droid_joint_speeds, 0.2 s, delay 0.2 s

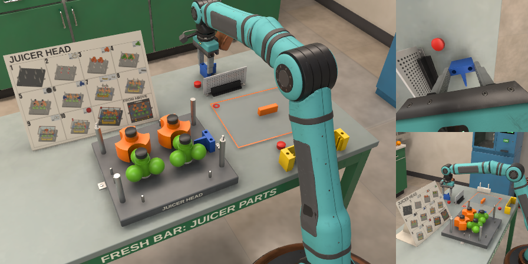R joints 2 21 82 0 77 84, 867 -30 48, 0 1 -100, 100 6 0, 55. Base. Camera -253 559 884, 66 -32 -68, -45 -89 -1

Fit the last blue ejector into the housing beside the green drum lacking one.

[-0.15, -0.18, -0.04, 0.00, 0.22, 0.20, 0.63, 0.000, 0.000, 0.00]
